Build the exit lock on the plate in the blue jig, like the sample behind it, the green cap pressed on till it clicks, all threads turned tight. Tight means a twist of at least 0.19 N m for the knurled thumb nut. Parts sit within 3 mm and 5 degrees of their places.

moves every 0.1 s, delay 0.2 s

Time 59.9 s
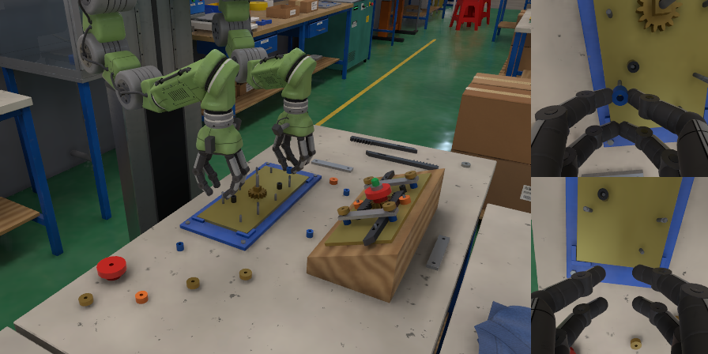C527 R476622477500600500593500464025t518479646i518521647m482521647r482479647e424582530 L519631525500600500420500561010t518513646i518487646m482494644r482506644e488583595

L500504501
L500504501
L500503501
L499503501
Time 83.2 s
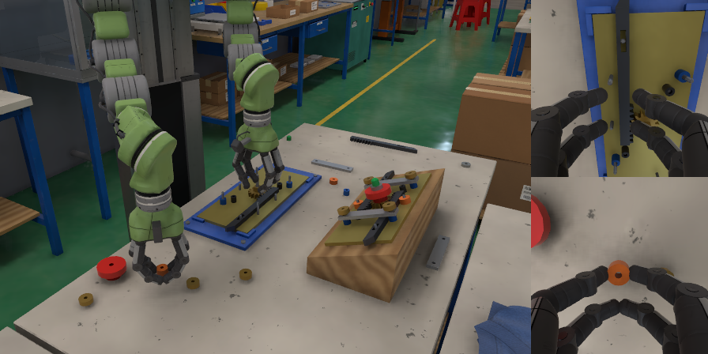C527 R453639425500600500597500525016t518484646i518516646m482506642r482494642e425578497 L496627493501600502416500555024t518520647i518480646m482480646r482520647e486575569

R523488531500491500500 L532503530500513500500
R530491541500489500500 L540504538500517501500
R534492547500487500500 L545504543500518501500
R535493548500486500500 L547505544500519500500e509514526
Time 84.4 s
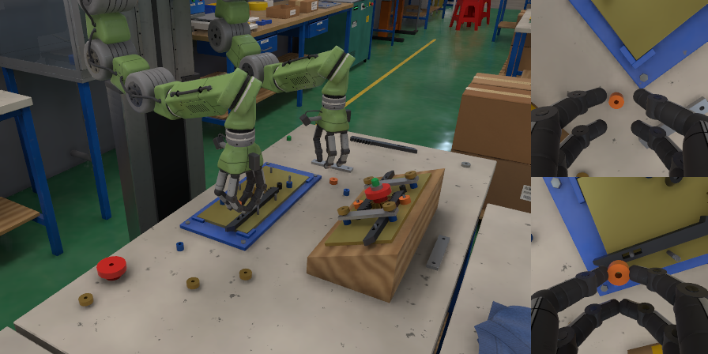C527 R489630474500600499573501569016t518484646i518515646m482506642r482494642e432581525 L546632538500600500470500595026t518521647i518479647m482479646r482521647e496587594

R531507542501487499500 L541505550501518499500
R526510536501489499500 L540504551500519499500
R518512526501492499500 L540504551500519499500
R511511516500495499500t500512495i500484494 L539504551501519499500
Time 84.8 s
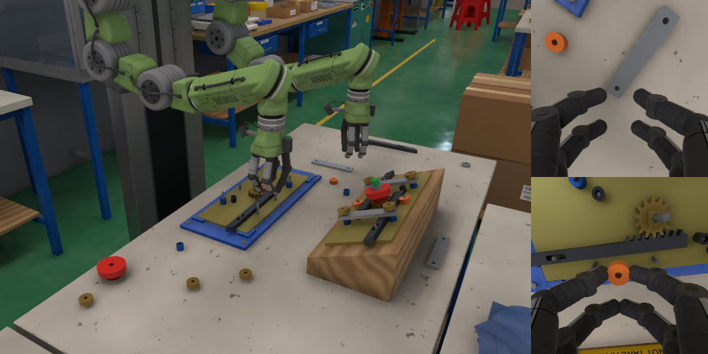C527 R505631494499600499557501582016t518484646i518515646m482506642r482494642e438581531 L565635559499600500497500600026t518521647i518479647m482479646r482521647e501590599

R505507508 L539504551501519499500
L539504550501519499500
L536503545501518499500
R498499500 L531503539500515499500
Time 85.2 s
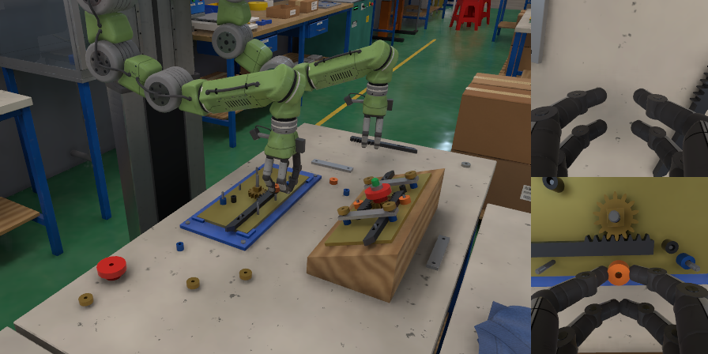C527 R511635503499600499550501587016t518484646i518516646m482506642r482494642e441583533 L582637581499600499526501597026t518521647i518479647m482479646r482521647e510592603

L523504529500511499500
L515505519501508498500
L508502510501504498500
hold
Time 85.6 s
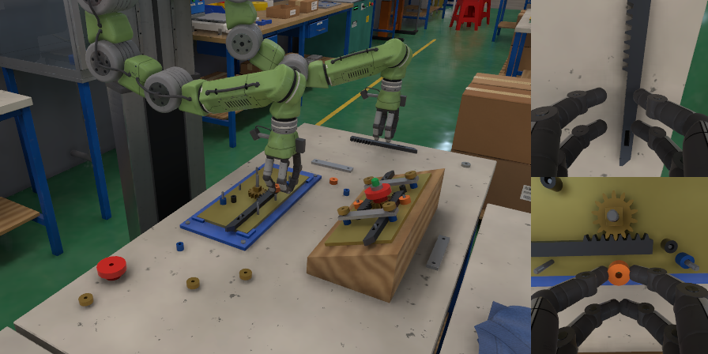C527 R511635503500600500550500587016t518484646i518516646m482506642r482494642e440583533 L595639598498600499547502588026t518521647i518479647m482479646r482521647e521591607

hold
hold
L499499500500500500500
hold
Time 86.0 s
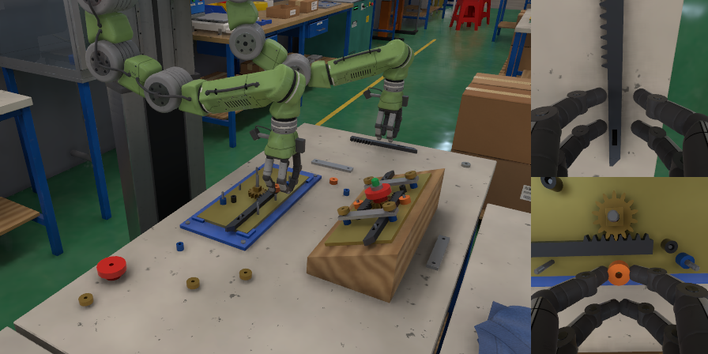C527 R511635503500600500550500587016t518484646i518516646m482506642r482494642e440583533 L598640601500600500550500587026t518521647i518479647m482479646r482521647e522591608

R498500500 L499499500
R497500499
hold
hold
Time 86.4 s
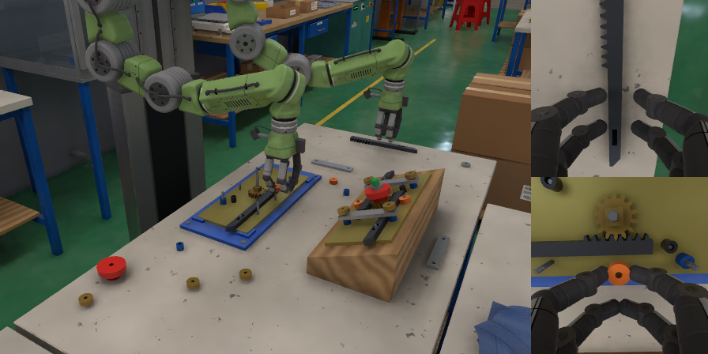C527 R511635503500600500550500587016t518484646i518516646m482506642r482494642e440584533 L598640601500600500550501587026t518521647i518479647m482479646r482521647e522591608

hold
R499500500 L499500499
R499501499 L499502498
R499502499 L498503497500499500500
R499502500 L498503497
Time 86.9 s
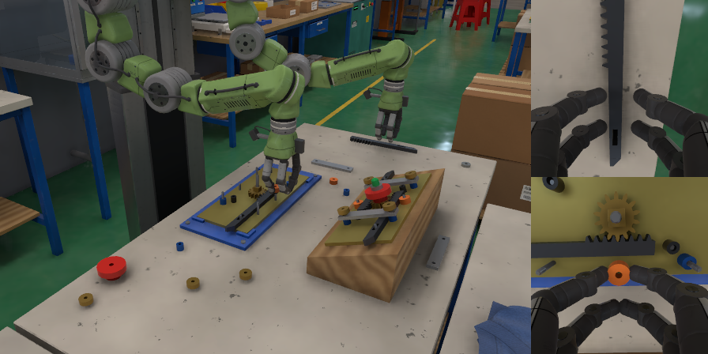C527 R510636502500600500550500587016t518484646i518516646m482506642r482494642e440584533 L598640601500600500550501587026t518521647i518479647m482479646r482521647e522591608

R498502500 L498504498500499499500
R498503500 L499504499
R499503500 L498504499
R499503500 L499504500
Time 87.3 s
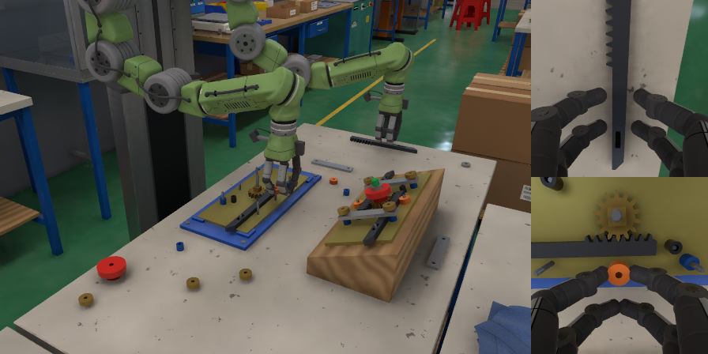C527 R510637502500600500550500587016t518484646i518516646m482506642r482494642e440584533 L598642600500600500549500587026t518521647i518479647m482479646r482521647e522592607

R498504500 L499504500
R498504500 L499504500
R499504500 L498504500t500497500i500502500m500502500r500498500
R499503500 L498502500t500495500i500505500m500507500r500495500
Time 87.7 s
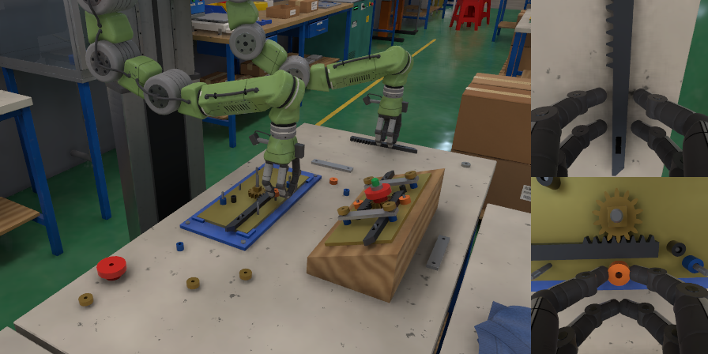C527 R510639502500600500550500587016t518484646i518516646m482506642r482494642e440585533 L598645599500600500549500587026t518521647i518479647m482479646r482521647e521593607

R498503500 L499501500t500495500m500510500
R498504500 Lt500495500i500505500m500505500r500495500
R499504501t500510496i500487495m500495498r500505498 Lt500495500i500505500m500505500r500495500
R499503500t500503499i500495499m500498500r500502500 Lt500499500i500505500m500500499r500495500e503504499
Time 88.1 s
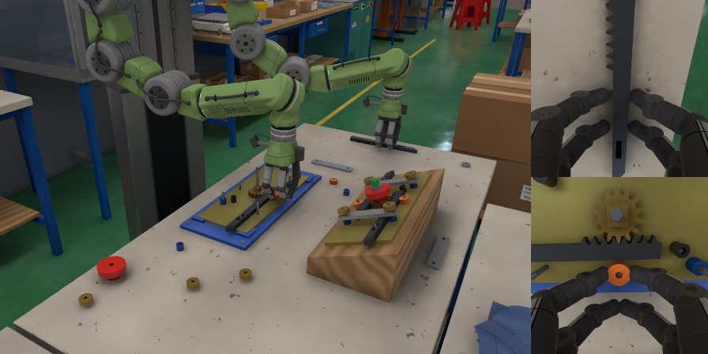C527 R510640502500600500550500587016t518484646i518516646m482506642r482494642e440586533 L598646599500600500549500587018t518517647i518483647m482485647r482517647e521593607

Rt500499500i500501500m500501500r500499500 Lt500497498i500503498m500506498r500496498
R498500500t500499500m500501500r500499500 Lt500492496i500510495m500513494r500489495
Rt500498500i500501500m500502500r500498500 Lt500487494i500516492m500519492r500483492
Rt500498500i500502500m500502500r500498500 Lt500487495i500516493m500519492r500482492
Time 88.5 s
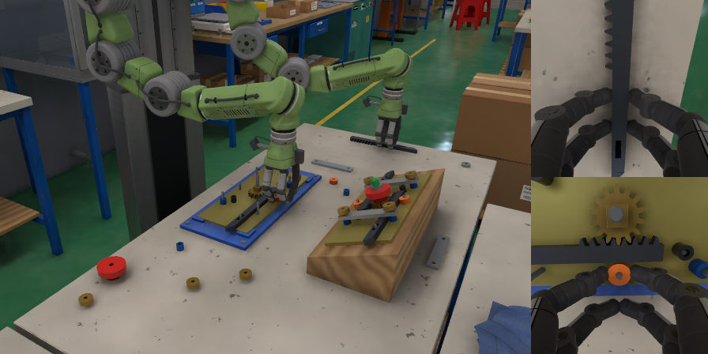C527 R510642502500600500550500587018t518483646i518517646m482506643r482493643e440586533 L598646599500600500549500587014t518515647i518486647m482486647r482515647e521594607

Rt500495500i500505500m500507501r500493501
Rt500495500i500506500m500511502r500490502
Rt500497500m500512503r500489503
Rm500510502r500491502 L498498500
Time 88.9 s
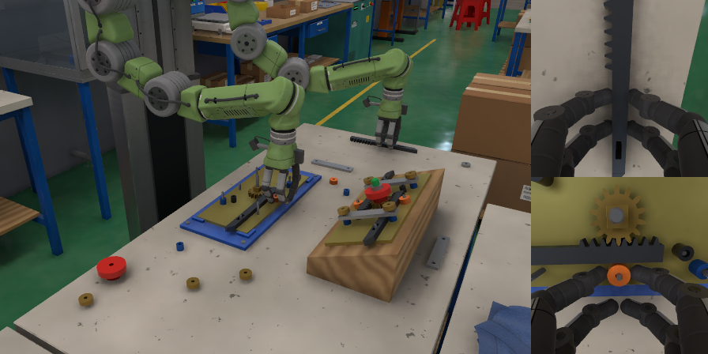C527 R510642502500600500550500587023t518480646i518519646m482509643r482490643e440586533 L598646599500600500549500587011t518514646i518487646m482487646r482514646e521594607

Rt500500501m500506502r500494502 L497498499
hold
Rm500502501
Rr500499500
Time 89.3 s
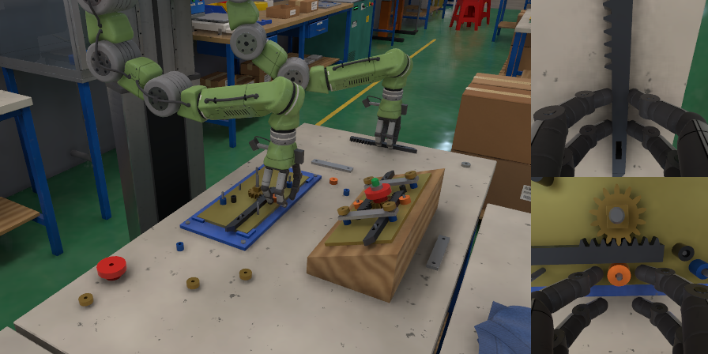C527 R510642502500600500550500587030t518477646i518523646m482521646r482479646e440586533 L597646599500600500549500587011t518514646i518487646m482487646r482514646e521594607

Rt500499500
R498496500 L497494499500499500500
R496484498500501500500 L494484495500497500500
R490473492500503500500 L488476487500493500500e495497495
R475474479500507500500 L476475475500485500500e488500492
R461481467500511500500t500503500i500497500m500498500r500502500 L466480463500479501500
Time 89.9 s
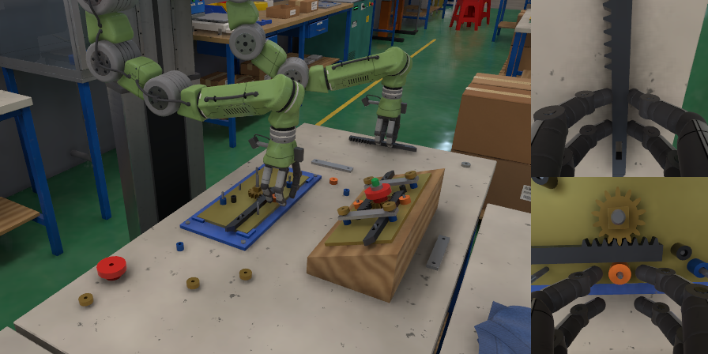C527 R510639502500600500550500586031t518476647i518524646m482523646r482477646e439585533 L596644598500600500547500588011t519514646i518487646m482487646r482514646e520593607

R452489460501514500500t500504499i500495499m500495499r500505499 L461483456500476501500
R449496457501515500500t500501500i500500501m500499500r500500501 L460486453500476501500
R449504457500515501500t501500500i500500501r500500501 L461487452500476501500
R450510457500515501500i500500501m500501500 L461488452500477501500
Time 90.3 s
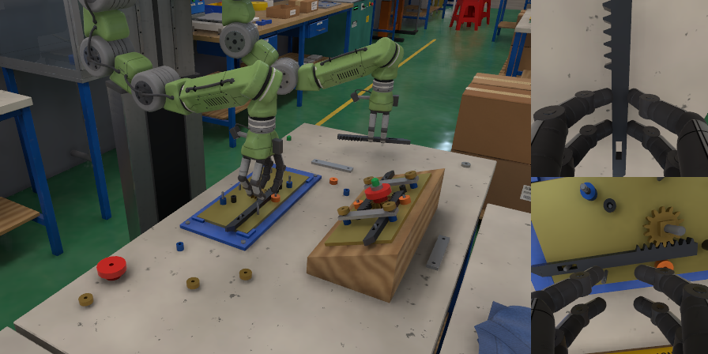C527 R496630489501600500563500578027t518478647i518522646m482522646r482478646e432583531 L584635584501600500521500598011t519513646i518487646m482487646r482514646e511593603

R450512457499514501500t500501500i500499500r500501500 L461488452499478501500
R451512459499514501500 L461488452499479501500
R455512463499513501500 L460488452499480501500
R462511469500511501500 L459489452499481501500
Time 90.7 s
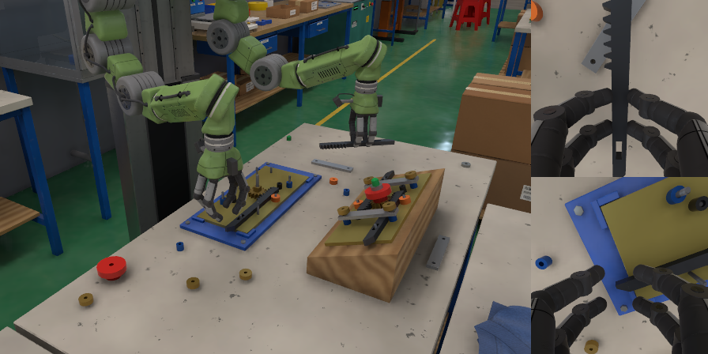C527 R474633470501600500578499562027t519479647i518521647m482521646r482478647e424585527 L567630563501600500487500599011t519513646i518487646m482487646r482514646e502589599

R472510477499508500500 L457489454499481501500
R482508485499505500500 L454489459499482501500e489490491
R492504494 L447490469499483501500
L443490478499483501500
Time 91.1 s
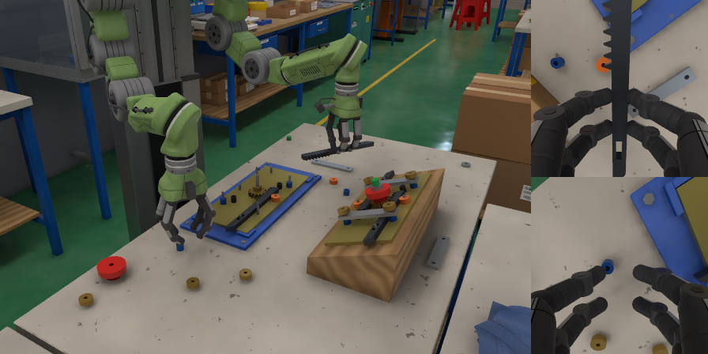C527 R458639456500600501587499549026t518479647i518521647m482521646r482479647e420587522 L550626542501600500458500591011t519513646i518487646m482487646r482514646e497583595

R499499502 L439491488499483501500
L437492495499483501500e481496514
L437496499500482501500e484502515
L441503501500482502500e487504515
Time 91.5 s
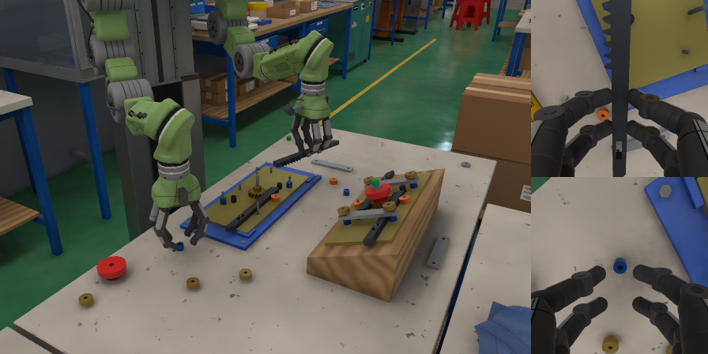C527 R456640454500600500588500547026t518479647i518521647m482521646r482479647e419587522 L526622532501600500437501578011t519513646i518487646m482487646r482514646e489579597

Re501496499 L451513502500484502500
L465521502500488501500
L481523502500493501500
L493519502
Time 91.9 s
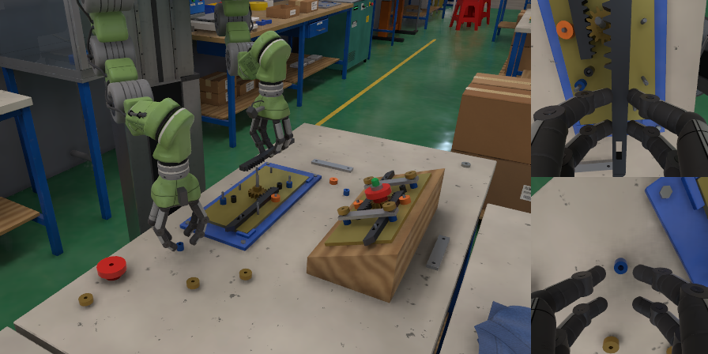C527 R456640454500600500588500547026t518479647i518521647m482521646r482479647e419587522 L502624532501600500419501559011t519513646i518487646m482487646r482514646e483581604

L498510501
hold
hold
L500498501499500500500
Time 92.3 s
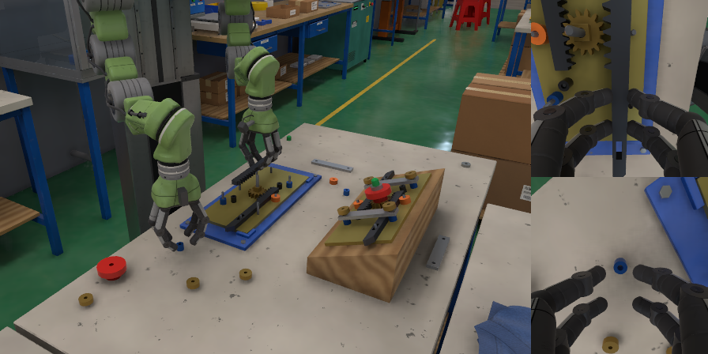C527 R456640455500600500588500547026t518479647i518521647m482521646r482479647e419587522 L497632532500600501416500554011t519513646i518487646m482487646r482514646e482584606

hold
hold
R500499501
hold
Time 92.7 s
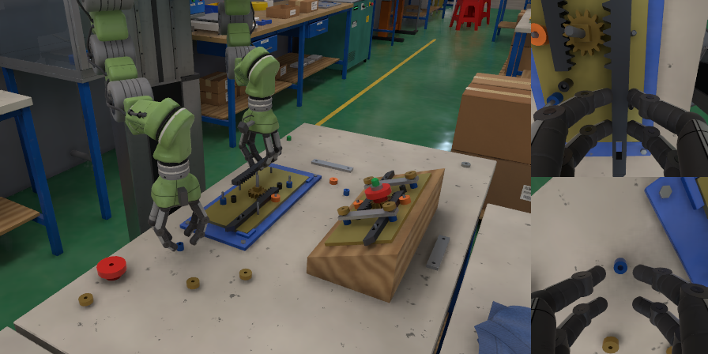C527 R456640455500600500588500547026t518479647i518521647m482521646r482479647e419587522 L497632532500600500416500554011t519513646i518487646m482487646r482514646e482584606

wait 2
R500501501 L501499503499501501500
R501503500 L503499504498502501500
R501504500 L502501503
R501505501 L500502501
R501505501 L500503501
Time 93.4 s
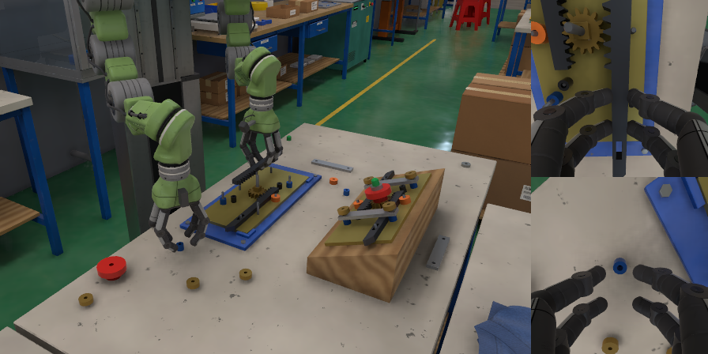C527 R456640454500600500588500547026t518479647i518521647m482521646r482479647e419587522 L498632533500600499417500555011t519513646i518487646m482487646r482514646e482584607

R500504500 L500503501
R500504501 L500503501500500500500
R500504501 L499503501
R500503501 L499504501
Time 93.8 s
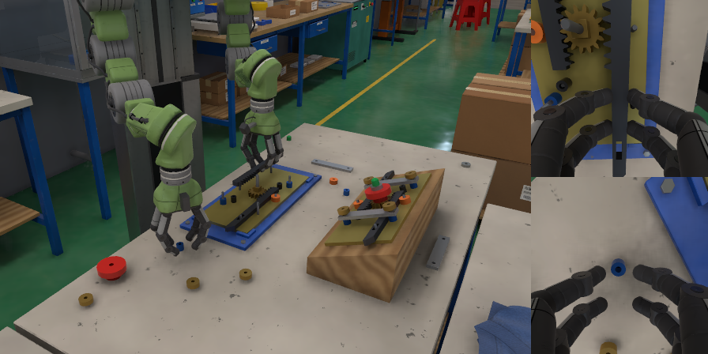C527 R457643454500600500588500547026t518479647i518521647m482521646r482479647e420588521 L498634533499600499417500555011t519513646i518487646m482487646r482514646e482585608

R499503501 L500503501
R499504501 L500503501
R500504501t500504500i500496500m500497501r500505500 L500503501
Rt500505500i500494500m500492501r500506500 L499503501
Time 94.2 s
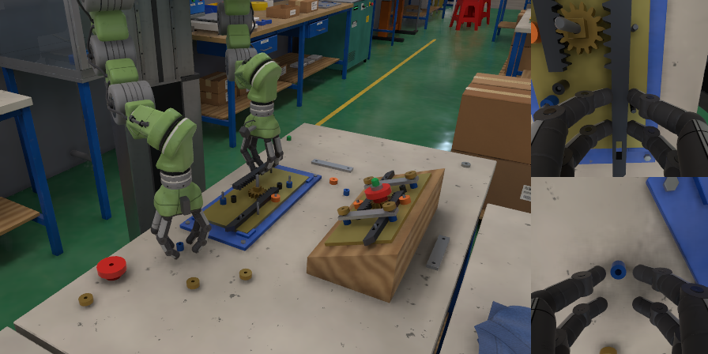C527 R457645454500600500588500547026t518479647i518521647m482521646r482479647e420588522 L498636533499600499417500555011t519513646i518487646m482487646r482514646e482586608

Rt500505500m500490500r500506500 L499503501
R499499501t500505500i500494500m500494500r500506500 L500503501
Rt500505500i500494500m500495500r500505500 L500503501
Rt500503499i500495498m500496498r500505498 L500504501
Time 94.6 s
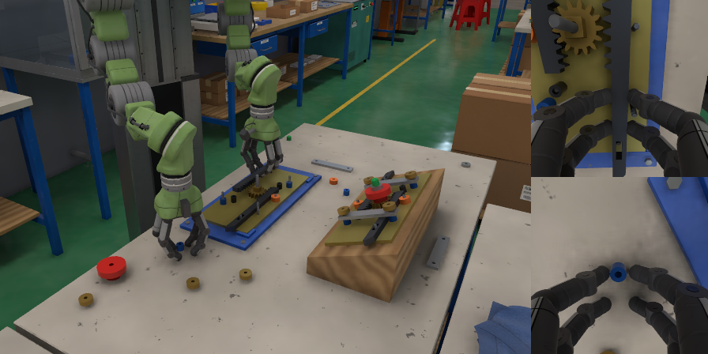C527 R457646454500600500588500547016t518484647i518517647m482515647r482484647e420589522 L498638533499600499417500555011t519513646i518487646m482487646r482514646e482587608

Rt500507497i500488495m500489495r500510495 L499504501
R500500501t500511494i500482491m500484492r500515492 L499503501
Rt500512494r500513493 L500503501
Rt500513495i500482492m500488495r500512495 L501502500500498500500
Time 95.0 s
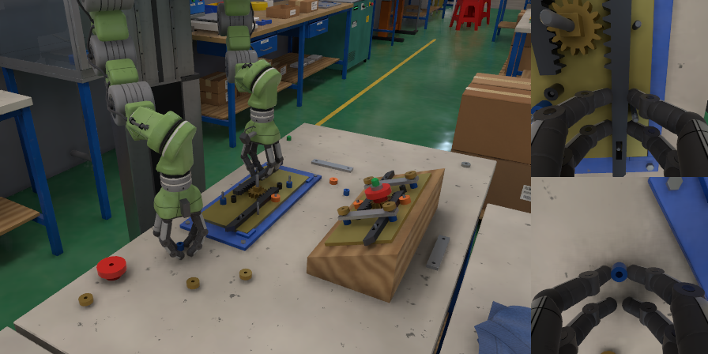C527 R457646454500600500588500547012t518486647i518514647m482508645r482491645e419589522 L498640533499600499417500555011t519513646i518487646m482487646r482514646e482588608

L501500500499496500500
L501499500499496500500
L501501501500497500500t500492496i500510496m500512495r500488495
L500501500500498500500t500498499i500503499m500503499r500497499
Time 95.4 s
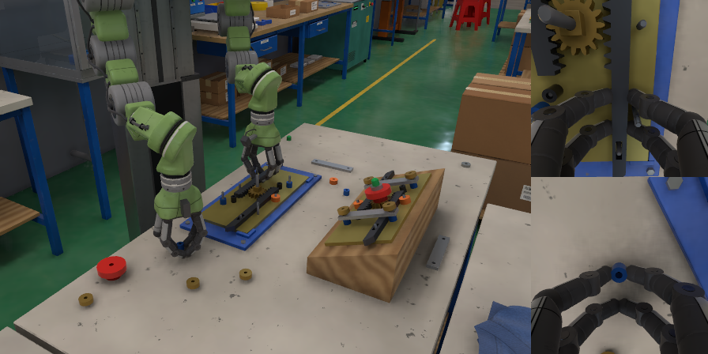C527 R457646454500600500588500547010t518487646i518513646m482505644r482494644e420589522 L498642532500600499415500553011t519513646i518487646m482487646r482514646e482588608

Lt500501500i500499500m500499500r500501500
Lt500501500i500498500m500499500r500501500
Lt500502500i500498500m500498500r500502500
Lt500502500i500498500m500498500r500503500
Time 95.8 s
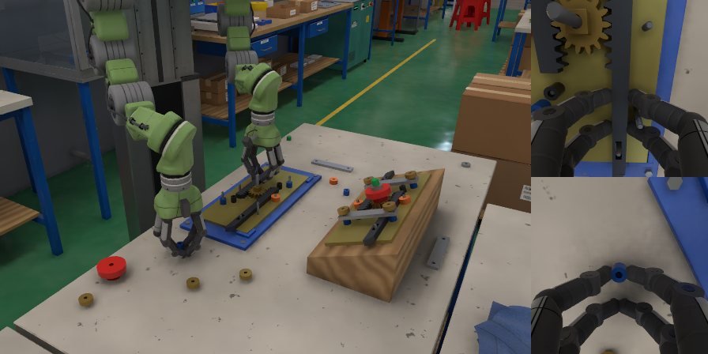C527 R457646454500600500588500547010t518487646i518513646m482505644r482494644e420589522 L498642532500600499414500550014t519515647i518485646m482486646r482515646e482588608

Lt500504500i500497500m500496500r500504500
Lt500504500i500498500m500495500r500505500
R500498501 L500500502
R504491504500499500500 L500489501t500503500m500496501
R511482509500496500500 L502475501r500502501
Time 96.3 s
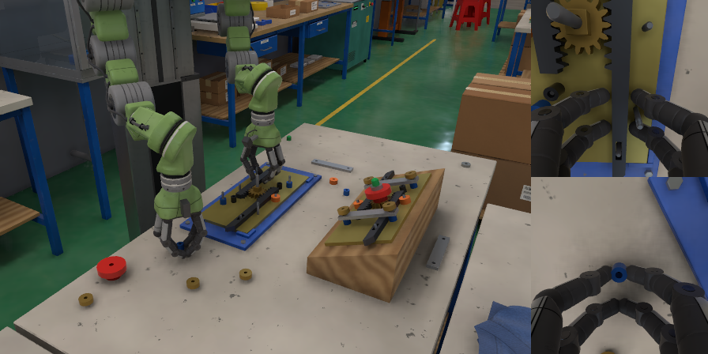C527 R457646454500600500588500547010t518487646i518513646m482505644r482494644e420589522 L498642532500600499414500550021t519519646i518482646m482483646r482519646e482588608

R522478517500492500500 L516468498500499500500t500500501i500499500r500500501
R533480524500488501500 L535469496501497500500t500500501i500497500m500499500
R541483530500485501500 L552480493501488500500
R546484532500483500500 L562494490500477500500
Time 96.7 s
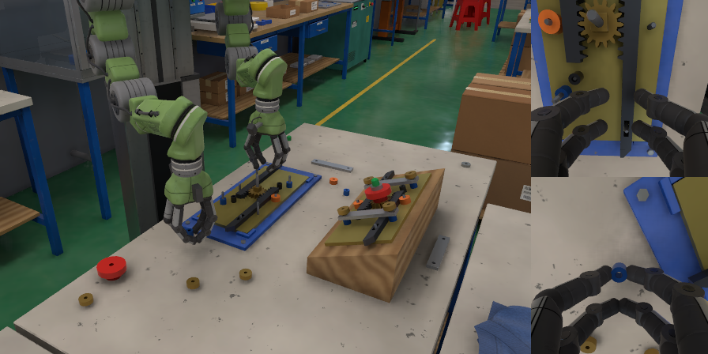C527 R464639459500600500584500555010t518487646i518513646m482505644r482494644e421587523 L503632532500600499413500549023t519521647i518482646m482480647r482521647e482584606

R547486533501483499500 L566506490500468500500t500500499
R546487533501483499500e519489504 L565513491500463499500e528503472
R542489531500484500500e519489504 L559515492500464498500
R537492528500486500500 L551515493500468498500r500501500
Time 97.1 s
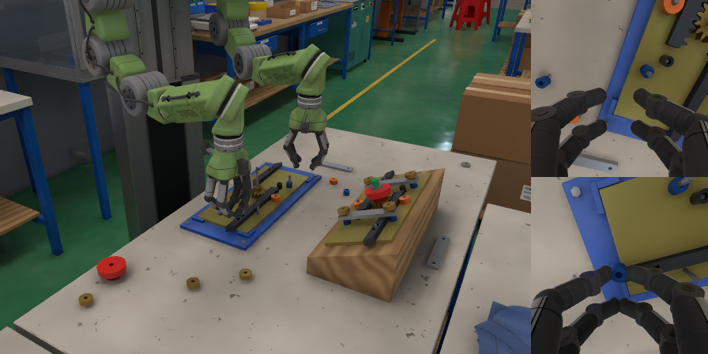C527 R484633473500600500568500574010t518487646i518513646m482505644r482494644e428584525 L530631527498600500401498514026t519521647i518479646m482479647r482520647e490581594

R528497522501489499500 L537515495500477498500
R519502515501492499500 L522515497499486498500
R509504508 L510511498499493498500
L502504499499497499500
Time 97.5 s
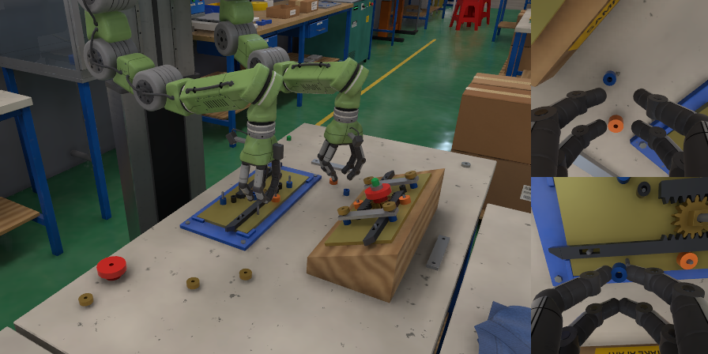C527 R499630484499600500552501585010t518487646i518513646m482505644r482494644e435581527 L550637525499600501404499473026t519521646i518479646m482479647r482521647e502581585

R499499501
Rt500513494i500483493
hold
hold
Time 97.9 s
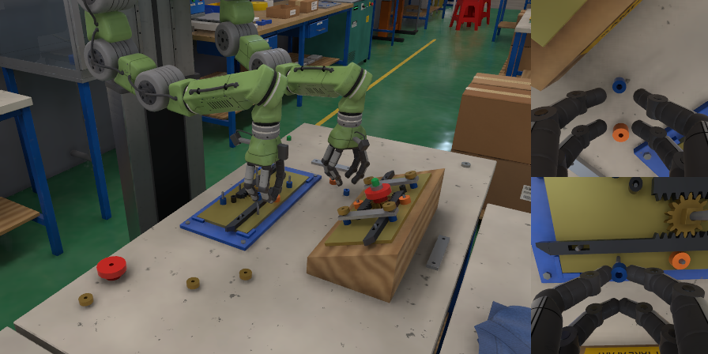C527 R500631485500600500551500586010t518487646i518513646m482505644r482494644e437581527 L552639524499600500405499469026t519521646i518479646m482479647r482521647e503582584

hold
R499500499 L499501501
hold
hold
